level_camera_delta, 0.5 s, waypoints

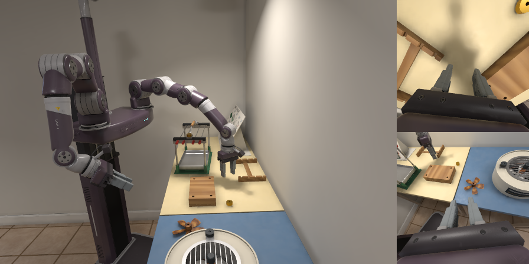R -271 413 738, 72 64 27, 35 0 -94, 26. L 121 566 1081, -1 100 1, -88 -1 -47, 48. Base. Camera 631, -2 30 95, 100 5 0

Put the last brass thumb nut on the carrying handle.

R500500500500498500500 L486513504500486499500 B500500500
